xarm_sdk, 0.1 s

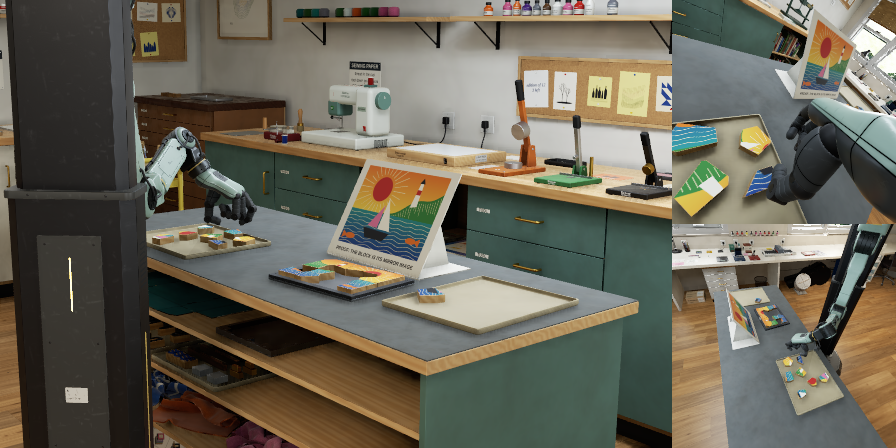R 574 -180 70, 8 -2 -100, -10 -100 1, 31, tips 21 22 130, 22 90 131, 8 53 90, -13 48 79. Base. Camera -2019 -658 599, 98 7 -20, 7 -100 0
arm.set_servo_cartesian([574.3, -180.4, 70.1, 179.3, -4.9, -5.5])
arm.set_gripper_position(227)
arm.move_thumb(21.2, 21.6, 129.6)
arm.move_index(21.6, 90.1, 131.2)
arm.move_middle(8.0, 52.7, 89.7)
arm.move_ring(-13.4, 48.4, 79.4)
base.move(0.0, 0.0, 0.0)

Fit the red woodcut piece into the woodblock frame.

arm.set_servo_cartesian([612.2, -129.4, 70.2, 179.9, -6.8, -14.6])
arm.set_gripper_position(226)
arm.move_thumb(21.2, 21.5, 129.6)
arm.move_index(21.5, 89.7, 130.6)
arm.move_middle(8.0, 52.7, 89.8)
arm.move_ring(-13.4, 48.4, 78.7)
